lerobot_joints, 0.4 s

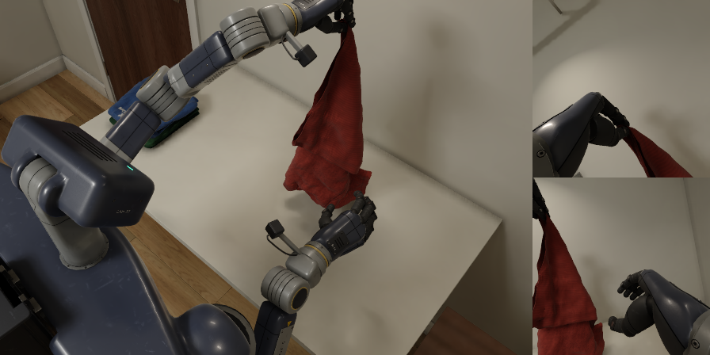R joints 45 11 -55 135 -8 -52 63, 497 -139 1095, 78 50 -39, 63 -56 54, 47, tips 16 16 124, 21 78 126, 4 78 125, -12 79 121, -27 80 109. L joints 9 105 -46 71 28 -76 39, 647 22 1377, 72 -9 -69, -68 9 -73, 0, tips 15 -39 125, 22 -50 126, 7 -50 127, -13 -47 122, -27 -49 109. Torso joints 535. Base. Camera -44 -444 1897, 46 45 -77, 70 -71 0
{"right_j1.pos": 44.5, "right_j2.pos": 11.4, "right_j3.pos": -54.7, "right_j4.pos": 135.1, "right_j5.pos": -8.1, "right_j6.pos": -52.2, "right_j7.pos": 62.8, "right_grip.pos": 49, "right_thumb_x.pos": 15.5, "right_thumb_y.pos": 15.8, "right_thumb_z.pos": 124.3, "right_index_x.pos": 21.4, "right_index_y.pos": 78.1, "right_index_z.pos": 125.5, "right_middle_x.pos": 3.9, "right_middle_y.pos": 78.2, "right_middle_z.pos": 124.9, "right_ring_x.pos": -12.1, "right_ring_y.pos": 78.6, "right_ring_z.pos": 121.5, "right_little_x.pos": -27.3, "right_little_y.pos": 80.2, "right_little_z.pos": 108.9, "left_j1.pos": 8.7, "left_j2.pos": 105.4, "left_j3.pos": -45.5, "left_j4.pos": 71.2, "left_j5.pos": 27.6, "left_j6.pos": -76.4, "left_j7.pos": 38.7, "left_grip.pos": 0, "left_thumb_x.pos": 14.9, "left_thumb_y.pos": -39.2, "left_thumb_z.pos": 124.6, "left_index_x.pos": 21.6, "left_index_y.pos": -50.2, "left_index_z.pos": 125.6, "left_middle_x.pos": 7.0, "left_middle_y.pos": -49.6, "left_middle_z.pos": 126.5, "left_ring_x.pos": -12.7, "left_ring_y.pos": -47.4, "left_ring_z.pos": 121.9, "left_little_x.pos": -27.1, "left_little_y.pos": -49.1, "left_little_z.pos": 109.4, "t1.pos": 535.2, "forward.pos": 0.0, "left.pos": 0.0, "turn_left.pos": 0.0}

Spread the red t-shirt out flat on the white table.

{"right_j1.pos": 30.2, "right_j2.pos": 16.7, "right_j3.pos": -54.3, "right_j4.pos": 133.2, "right_j5.pos": -25.8, "right_j6.pos": -62.1, "right_j7.pos": 81.5, "right_grip.pos": 49, "right_thumb_x.pos": 15.3, "right_thumb_y.pos": 15.7, "right_thumb_z.pos": 123.8, "right_index_x.pos": 21.4, "right_index_y.pos": 78.0, "right_index_z.pos": 125.6, "right_middle_x.pos": 3.9, "right_middle_y.pos": 79.1, "right_middle_z.pos": 124.7, "right_ring_x.pos": -12.1, "right_ring_y.pos": 78.7, "right_ring_z.pos": 121.4, "right_little_x.pos": -27.2, "right_little_y.pos": 80.3, "right_little_z.pos": 108.8, "left_j1.pos": 6.7, "left_j2.pos": 106.6, "left_j3.pos": -48.1, "left_j4.pos": 69.9, "left_j5.pos": 23.1, "left_j6.pos": -79.3, "left_j7.pos": 42.4, "left_grip.pos": 0, "left_thumb_x.pos": 20.0, "left_thumb_y.pos": -74.9, "left_thumb_z.pos": 105.7, "left_index_x.pos": 18.8, "left_index_y.pos": -30.0, "left_index_z.pos": 115.8, "left_middle_x.pos": 4.7, "left_middle_y.pos": -36.7, "left_middle_z.pos": 119.5, "left_ring_x.pos": -12.7, "left_ring_y.pos": -48.2, "left_ring_z.pos": 121.9, "left_little_x.pos": -27.5, "left_little_y.pos": -49.9, "left_little_z.pos": 109.4, "t1.pos": 535.2, "forward.pos": 0.0, "left.pos": 0.0, "turn_left.pos": 0.0}
